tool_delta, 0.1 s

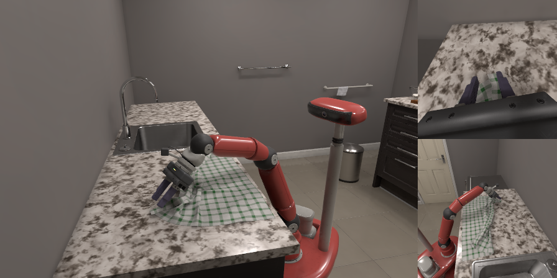R -173 455 736, -63 68 -37, -51 0 86, 40. Camera 1415, -1 33 94, 100 3 0

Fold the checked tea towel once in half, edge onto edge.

R500502503502500498500
